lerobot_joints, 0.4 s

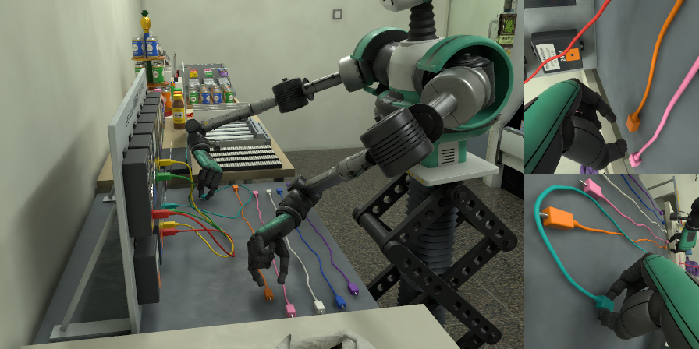R joints 71 28 -73 17 -60 92 19, 570 -301 775, 34 32 -88, -67 74 1, 3, tips 15 34 124, 16 60 125, 6 44 67, -10 41 58, -21 39 53. L joints 84 42 -119 109 18 -98 68, 466 276 799, 1 78 -62, -100 2 1, 14, tips 15 -26 124, 15 -67 125, 6 -44 74, -10 -40 66, -22 -39 59. Torso joints 257. Base. Camera 626 1168 1336, -15 -93 -32, -99 16 -1
{"right_j1.pos": 71.3, "right_j2.pos": 28.2, "right_j3.pos": -72.9, "right_j4.pos": 16.5, "right_j5.pos": -60.0, "right_j6.pos": 91.8, "right_j7.pos": 18.8, "right_grip.pos": 3, "right_thumb_x.pos": 15.1, "right_thumb_y.pos": 33.9, "right_thumb_z.pos": 123.8, "right_index_x.pos": 15.6, "right_index_y.pos": 59.9, "right_index_z.pos": 125.3, "right_middle_x.pos": 6.3, "right_middle_y.pos": 44.1, "right_middle_z.pos": 66.5, "right_ring_x.pos": -9.6, "right_ring_y.pos": 40.6, "right_ring_z.pos": 58.1, "right_little_x.pos": -21.2, "right_little_y.pos": 39.4, "right_little_z.pos": 52.9, "left_j1.pos": 84.0, "left_j2.pos": 41.6, "left_j3.pos": -118.9, "left_j4.pos": 108.8, "left_j5.pos": 18.3, "left_j6.pos": -97.6, "left_j7.pos": 67.6, "left_grip.pos": 15, "left_thumb_x.pos": 15.3, "left_thumb_y.pos": -26.4, "left_thumb_z.pos": 124.1, "left_index_x.pos": 15.3, "left_index_y.pos": -67.3, "left_index_z.pos": 125.4, "left_middle_x.pos": 5.8, "left_middle_y.pos": -43.8, "left_middle_z.pos": 74.1, "left_ring_x.pos": -9.8, "left_ring_y.pos": -40.0, "left_ring_z.pos": 65.8, "left_little_x.pos": -21.6, "left_little_y.pos": -39.0, "left_little_z.pos": 59.2, "t1.pos": 256.6, "forward.pos": 0.0, "left.pos": 0.0, "turn_left.pos": 0.0}

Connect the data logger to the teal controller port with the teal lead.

{"right_j1.pos": 67.3, "right_j2.pos": 39.9, "right_j3.pos": -71.2, "right_j4.pos": 39.1, "right_j5.pos": -58.4, "right_j6.pos": 82.1, "right_j7.pos": 32.6, "right_grip.pos": 0, "right_thumb_x.pos": 16.8, "right_thumb_y.pos": 48.9, "right_thumb_z.pos": 118.5, "right_index_x.pos": 18.4, "right_index_y.pos": 43.5, "right_index_z.pos": 119.1, "right_middle_x.pos": 6.4, "right_middle_y.pos": 44.1, "right_middle_z.pos": 62.8, "right_ring_x.pos": -9.8, "right_ring_y.pos": 40.9, "right_ring_z.pos": 57.4, "right_little_x.pos": -21.2, "right_little_y.pos": 40.5, "right_little_z.pos": 51.6, "left_j1.pos": 84.0, "left_j2.pos": 41.7, "left_j3.pos": -118.9, "left_j4.pos": 108.9, "left_j5.pos": 18.3, "left_j6.pos": -97.6, "left_j7.pos": 67.6, "left_grip.pos": 15, "left_thumb_x.pos": 15.0, "left_thumb_y.pos": -25.9, "left_thumb_z.pos": 124.6, "left_index_x.pos": 14.7, "left_index_y.pos": -67.0, "left_index_z.pos": 125.3, "left_middle_x.pos": 5.7, "left_middle_y.pos": -44.0, "left_middle_z.pos": 74.4, "left_ring_x.pos": -9.9, "left_ring_y.pos": -40.1, "left_ring_z.pos": 65.9, "left_little_x.pos": -20.6, "left_little_y.pos": -39.3, "left_little_z.pos": 59.3, "t1.pos": 256.5, "forward.pos": 0.2, "left.pos": 0.0, "turn_left.pos": 0.0}
